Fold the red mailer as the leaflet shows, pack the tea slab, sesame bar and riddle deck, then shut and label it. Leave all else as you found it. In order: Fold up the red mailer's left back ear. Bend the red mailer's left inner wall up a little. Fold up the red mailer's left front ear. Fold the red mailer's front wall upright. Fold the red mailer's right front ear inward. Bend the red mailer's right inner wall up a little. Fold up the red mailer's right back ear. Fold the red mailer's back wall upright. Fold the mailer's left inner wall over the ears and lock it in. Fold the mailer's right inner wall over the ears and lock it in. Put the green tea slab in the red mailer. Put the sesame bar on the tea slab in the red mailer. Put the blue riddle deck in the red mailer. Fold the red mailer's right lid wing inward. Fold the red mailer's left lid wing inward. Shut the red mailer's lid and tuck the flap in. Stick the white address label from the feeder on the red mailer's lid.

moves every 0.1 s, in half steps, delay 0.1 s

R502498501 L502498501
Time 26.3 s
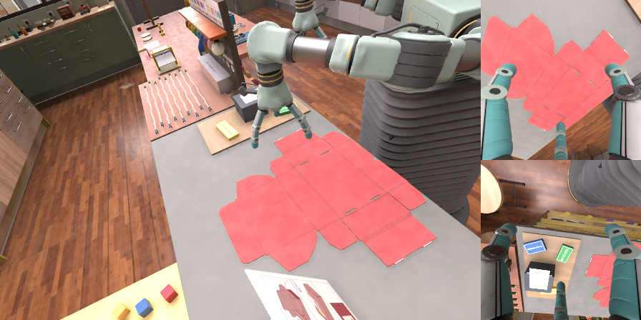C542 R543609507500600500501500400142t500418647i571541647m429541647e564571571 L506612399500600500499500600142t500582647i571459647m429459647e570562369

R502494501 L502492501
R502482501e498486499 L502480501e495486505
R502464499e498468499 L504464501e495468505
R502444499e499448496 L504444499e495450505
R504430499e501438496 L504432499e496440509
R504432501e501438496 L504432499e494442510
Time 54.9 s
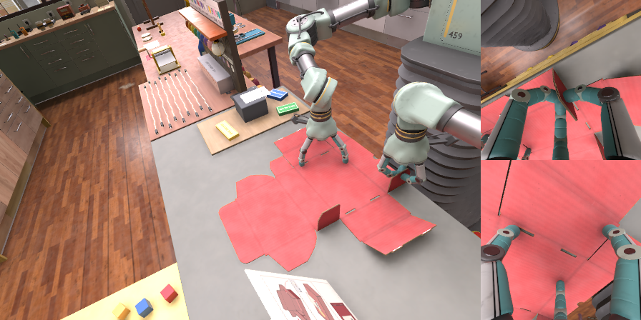C542 R537656415500600499592500540139t500423647i567539647m432538647e537583484 L579647373505600503541500409000t500512631i505497633m495497633e620594317

L460486482507500479500
Ri496498502 L460488484507500479500t500482484
Rm506502502 L460490484507500479500
Rt500501501i497496502 L460492484507500481500
Rt500502501i497495502m506503502 L462496483507500481500
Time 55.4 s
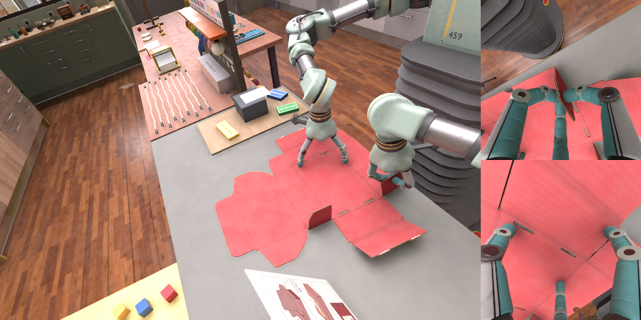C542 R537656415501600500592499539142t500418646i567542646m432537647e537583483 L572646369520598509540500408000t500512632i506497633m496497633e615591319

Rt500503501 L463500485508500483500
Ri496493502m507506501 L465506485506498484500
Rt500504501 L465510487507498486500
Ri496492503 L465516485505500486500
Rt500504501i495491503m506509501 L472516487505500488500
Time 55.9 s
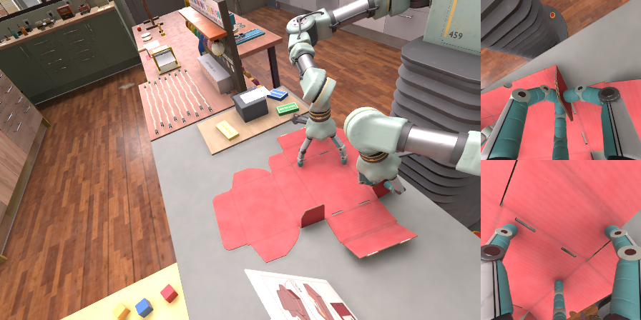C542 R537656415501600499592500538142t500420646i568542646m432534647e537583484 L567646367532594515541500409000t500512631i506497633m496497633e609588324

Rm506510501
Ri495490503m506511500
Rt500503501i494489503 L495508497
Rt500503501i494488503m506512499
Rm506513499
Rt500504501i493487503 L499506498
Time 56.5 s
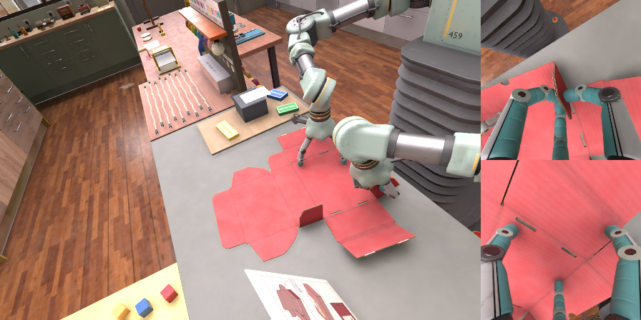C542 R537656415500600499593500537141t500421646i569541646m432534647e537583484 L564647366536592516541500409000t500512631i506497633m496497633e606587327

Rm506514500 L511500503494500508500
Ri493488504m506515500 L525494510492500517500t500485489i478512478m520513478
Ri492488504m506516500 L535490515490500523500t500495497i491505494m508505494
Rt500503501i492488504m506516499 L538488517490500523500t500501500i500500501m500499500
Ri491488504m505515499 L531486514493498519500t500502499i501499500m499499500
Rm505514498 L524488512493498514500t500500499i499500499m501500499
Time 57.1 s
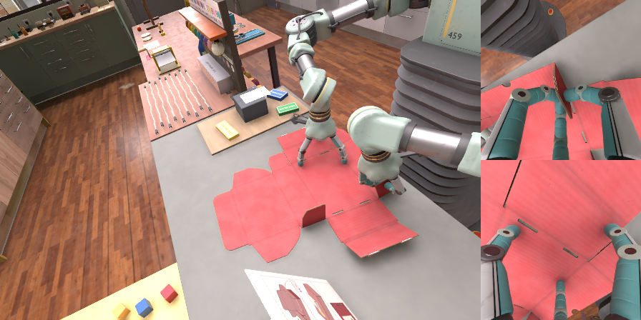C542 R536656414500600499592501538140t500423647i570540646m433539647e537583484 L568646368527596512540500408001t500513632i507498634m495497634e611589322

Rt500501501i490488504 L517494510494500510500t500501499i500500498m500500498
Ri489489504m504511498 L517496508496500509500t500504500i502498499m498498499
Rm505509499 L515498508496500507500t500508500i508495499m491495499
Ri488491504m505505500 L515496508496500509500t500504500i505496499m493496499
Rm505503500 L515482508t500505501i507495500m491496500
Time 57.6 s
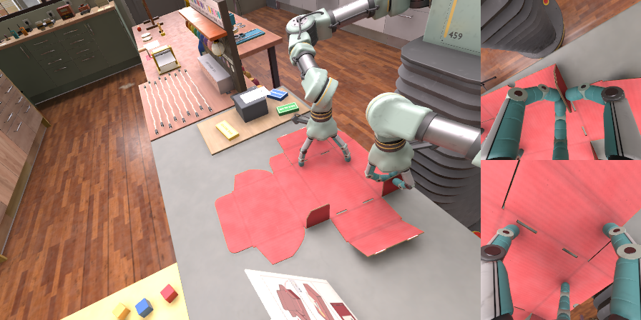C542 R537656415499600500592501539142t500422647i570537646m434549645e537583484 L572645369518598508541500409010t500518632i510495633m492494633e615590319

Ri488491504m505500501 L514466507497500505500t500501501
Rm505497502 L514452505497502505500t500502501i506496500m494497501
Ri487492504m505496502 L516450506496504507500m496498500
Rm505494503 L518454512495510512500t500503500i505497500m495497500
Ri487493504m505493503 L519462516494516516500t500502500i503498500m497498500
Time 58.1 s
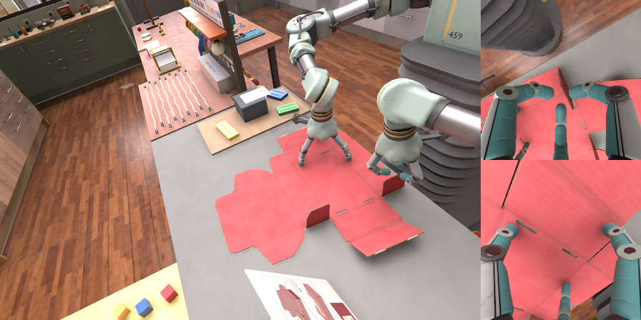C542 R537656415499600500592501540142t500421647i569537646m434551644e537582483 L575639370514599506540500408027t500522633i518490633m482490633e616587317

Rm506491504 L518472520491520519500t500505500i504497500m495497500
Rt500504501m506490504 L518482522489524522500t500503500i502498500m497498500
Ri487494504m507489504 L516490522489524522500t500505500i505497500m495497500
Rt500505501m507488504 L515494523489526522500t500502500i503499500m498499500
Ri488495504m508487504 L513496524487524520500t500505500i505498500m496497500
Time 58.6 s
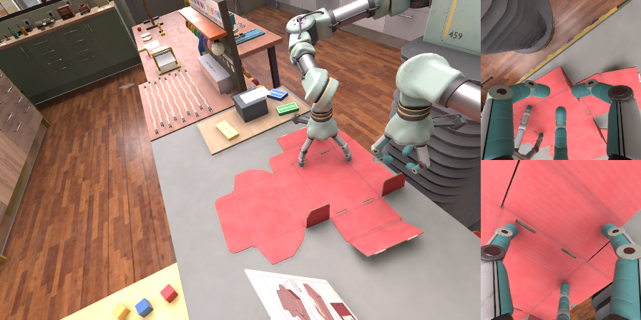C542 R537656415499600501591500541142t500420646i568537647m433548645e537582483 L578634374501600499528498404038t500527633i523486633m476486633e616583317

Rt500506502m508486505 L511498526487526520500t500503500i502499500m498499500
Ri488495504m508486505 L508500531487526520500t500506504i505497504m495497504
Rm507485505 L506502536486526518500t500503503
Rt500506502i488496504m507484505 L501504541486524518500t500505505i505497505m495497505
Rt500507502i488496503m507483504 L496506547488524518500t500502502
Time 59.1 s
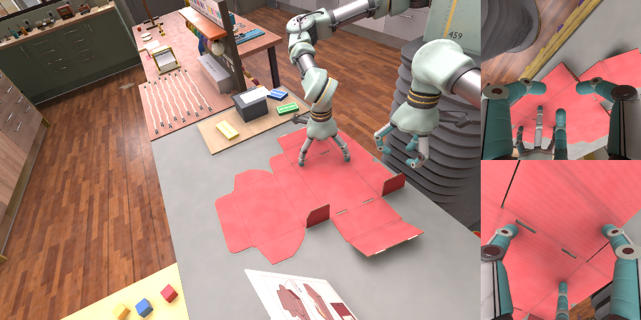C542 R537656415500600501591500541142t500421646i567538647m433544646e537582483 L580634379486599491511492401052t500534636i529483636m471483636e613581319

Rm506483503 L491510550490522517500t500505505i504497505m495498505e459488538
Rm507484503 L487512551492520515500t500503503i502499502m498499502e456484545
Rt500507502i489497503m507485503 L485512552493518512500t500505506i504497506m496498506e457484547
L486510547493516512500e461488546
Rt500507502 L491508536496512507500t500502503
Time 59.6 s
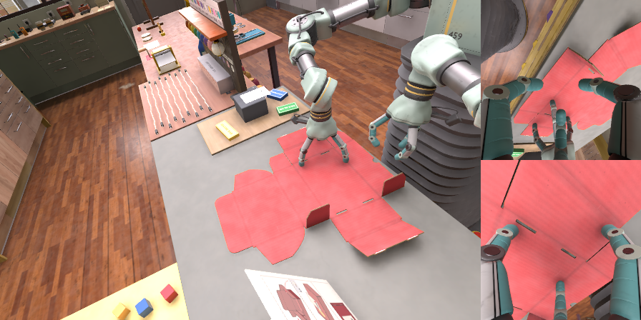C542 R537656415500600500591500542140t500421646i567538647m432537647e537582484 L578636388473595486497485401064t500540642i535480642m465480642e604578327

Rt500507502m508489503 L495504520497508505500t500502501
Rm508490503 Lt500501501
Ri490497503
Rt500507502m509491503
hold
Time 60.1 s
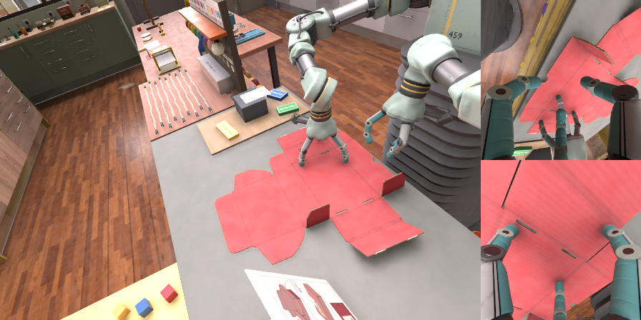C542 R537656415500600500591500541139t500422647i567539647m432537647e537582484 L576637393469594486492483402070t500543646i537478645m463479645e600577332

Rm509492503
Rm509492503
Rm509493503 L501500498
Rt500507501i490497502
Rm509493503
Rm509494503
Rt500507502i490497503
hold
Rm509494503
Rt500506502 L495510495501504496500t500502501i502499501m498499501e506500492
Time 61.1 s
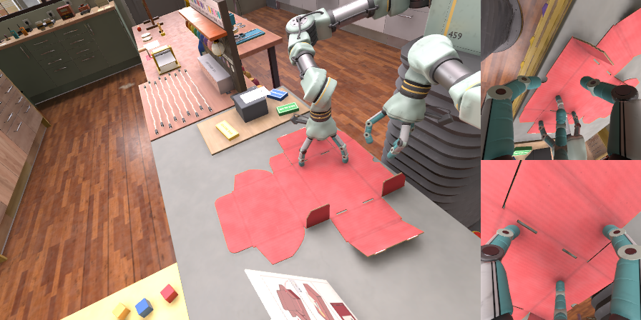C542 R537656415500600499591500541139t500423646i568539646m432538647e537582484 L576637392469594486492483402070t500543646i537478645m463479645e600577331

Rm509495503 L482534486503510489500e517510479
L471556479505516482500t500503501i503499501m497498501e527524468
L468570475509516479500e530540471
Rm509495504 L472572481509512481500t500503500i503499500m497498500
Rt500505502i490496504m509495504 L475570486508508483500i502499500
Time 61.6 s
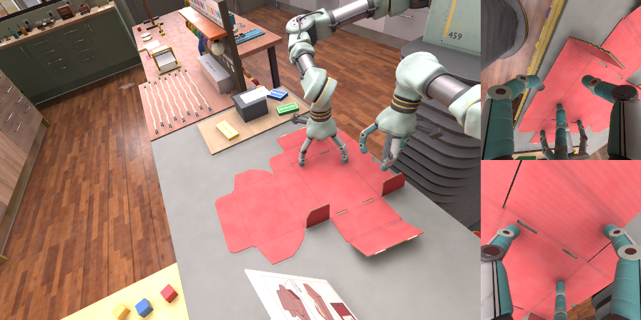C542 R537656415500600499591500541139t500423647i568539646m432538647e537583484 L573646390477597491483487402076t500546647i540477646m460477646e603580328

Rm509496504 L479558491505504488500
Rm509496503 L478536494
L482508495500500500500
Rt500504501 L486484495498500507500
Rt500503501m508496502 L491468498495500512500
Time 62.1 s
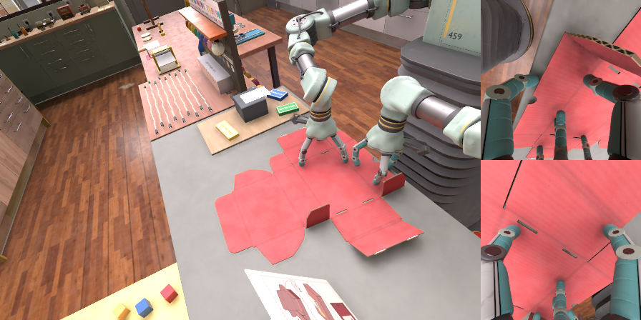C542 R537656415500600499591500541139t500423647i568539647m433538647e537583484 L569654388483598494480491402080t500548646i542476646m458476646e606587327

L491462498495500514500
Ri489496503m508497502 L491458498496500516500
Rt500503501 L489460497496500516500
Rt500502501 L487460497495500514500
L482462495495500512500
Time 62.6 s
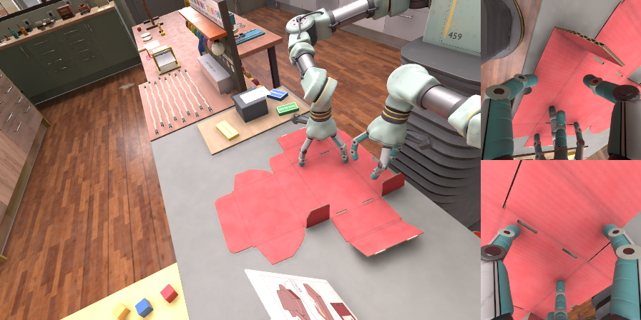C542 R537656415500600499591500541139t500423647i568539647m433538647e537583484 L566647387473596492481486403080t500548646i542476646m458476646e605582327

Rm508498502 L480466495496500509500t500502500i501499500m498499500
L475470492
Rt500501500 L471474491501500502500t500504500i503498500m496498500
L468478490501500496500
Rm508499502 L466484489502500491500t500505500i505497500m496498500
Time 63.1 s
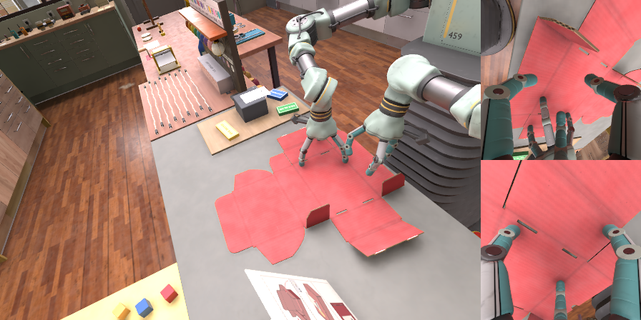C542 R537656415500600499591501541139t500423647i568539647m433538647e537583484 L562641385469594490482484403085t500551646i544475646m456475646e604577327

L466492490503500487500
Rt500501500 L468498490505500486500t500505500i505497500m496497500
Rt500500501 L471502491506500484500
Rt500499500 L473504493506500484500t500505500i504498500m495497500
Rm508500503 L475504492505500482500
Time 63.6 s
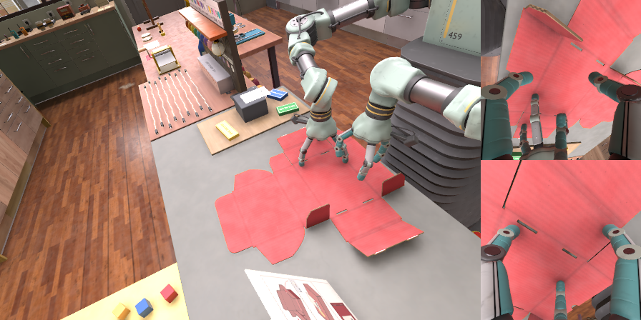C542 R537656415500600500591501541139t500423647i568539647m433538646e537583484 L555640383477597492481488403098t500557647i549471647m451472646e604576327

L476506494505500482500t500505500i504498500m496498500
Ri488497503 L476508494505500482500t500503500
L476510496505500482500t500504500i504497500m496498500
L478510496506500484500t500503500i503498500
Rm507501502 L478510496505498482500t500505500i504497500m495497500
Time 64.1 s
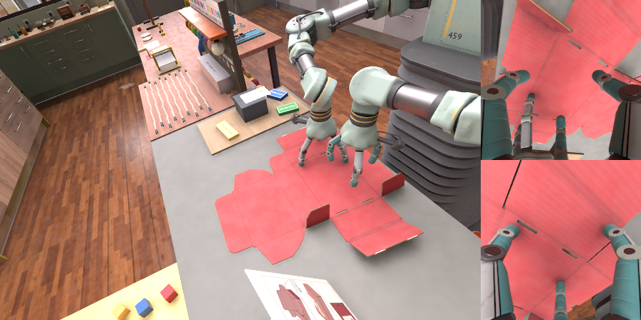C542 R537656415500600499591500541139t500422647i568539646m433538647e537583484 L551642382490599496479494402109t500563647i554468647m446469646e601577330

L480510495505500482500m497498500
L483508498504500484500t500502500
L489506499504500491500i501500500
Rt500499499
Rm507502501
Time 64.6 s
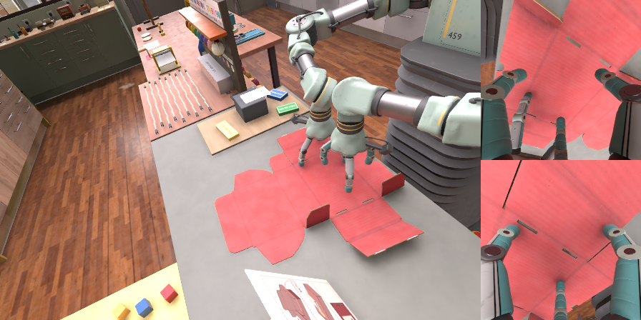C542 R537656415500600499591500541140t500422647i568539646m433538647e537583484 L548643382500600500479500402117t500567647i557467647m443467646e598577334

hold
Rt500499500
Rm507502502 L504498501t500499500m501500500
L527502507499500504500t500494501i493504501m508504501
L551504513498500507500t500496500i497502500m503502500
L573506517496500509500t500493501i491505501m509506501
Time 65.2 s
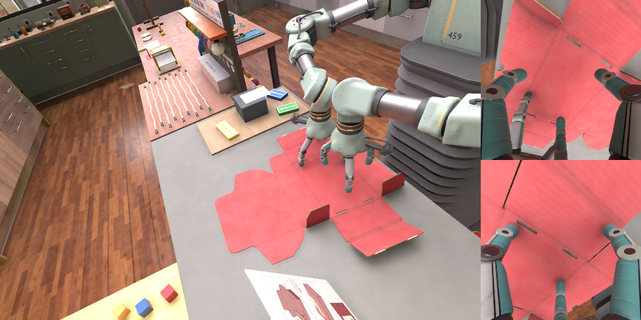C542 R537656415500600500591500541140t500422646i568539646m432538647e537583484 L548644382500600500479500402114t500565647i557467647m444467647e599578334

L580506520496500509500t500482500i478513499m522513499
Rm507502502 L582510521496500509500t500499500i498501500m501501500
L578516520497500511500t500502499i502499499m497498499
Rt500500501i488496504 L564526516t500506499i506496499m493496499
Rm507503502 L544538511498500507500t500500499i501499499m499499499
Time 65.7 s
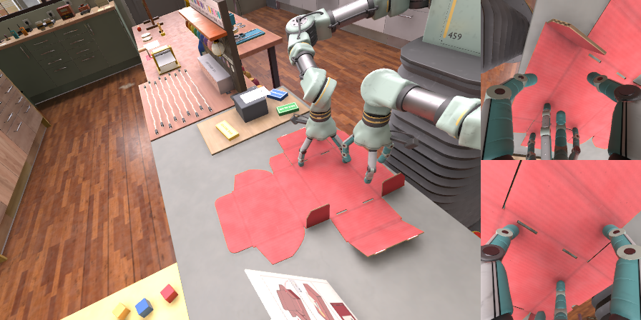C542 R537656415500600500591500541140t500422646i568539646m432538647e537583484 L563646386493600497480496402092t500557647i546474647m454474647e604580328

L524548506499500504500t500497500i496502500m504502500
L507550502499500504500t500489500i486508499m514508499
Rm507503501 L494536500498500507500t500495500i496503500m504503500
L484516496497500511500t500500499i504498500m497498500
L484492496492500525500t500504500i507496500
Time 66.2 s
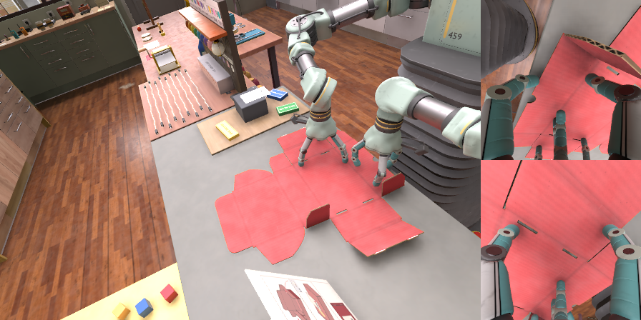C542 R537656415500600499591500540140t500422647i568539647m433539647e537583484 L568654387488599496480494402079t500550647i540476646m461477646e606587327

Rt500500499 L491476496487500537500i505497500e498476494
L495466497485500545500e494470502
L491460498487500543500m498499500e490460503
Ri487496503 L482462496494500522500i497502500e492462502
Rm506503501 L469464492499500498500t500502500i496503501m498499500
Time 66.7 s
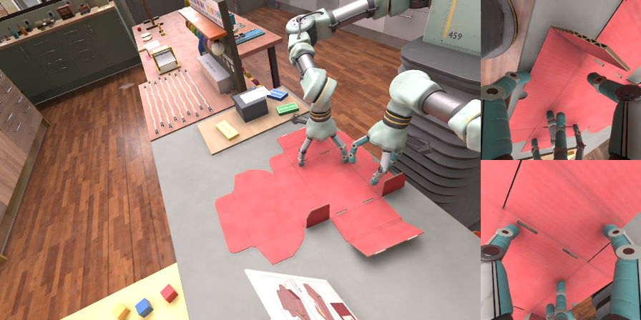C542 R537656415500600500591500540140t500422646i568539647m433539647e537583484 L566650386467594489482482403097t500554647i553469646m454473646e605583327

L461468488506500478500i495504501m498499500
L455470485509500471500t500503500i494504501m497498500
Rt500500501 L453474486511500470500i490507501
L453478486510500475500t500504500i490507501m496498500
L462484490508500477500i499500500
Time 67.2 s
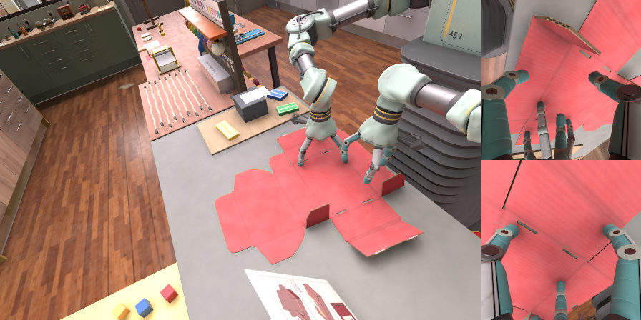C542 R537656415500600500592500540140t500422646i568539646m433539646e537582484 L559644384476597491481486403100t500557647i552470646m451471647e604577327

Ri487495504 L469488492507500481500t500504500i504497500m496498500
L471494493505500482500t500503500i505497500
L471496493506500484500t500503500i504498500
L472498495504500484500t500503500i504498500m497498500
Rm506503502 L474500497505500486500
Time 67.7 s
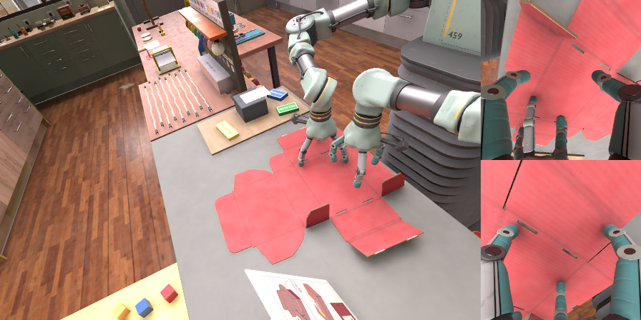C542 R537656415500600500592500540140t500422647i568539646m432539646e537582484 L553643382490599496480494402108t500562647i553469647m446469647e602575330

L475504499505500486500t500504500i504498500m496498500
L477506500505500488500
L484504500504500491500
L492502500
hold
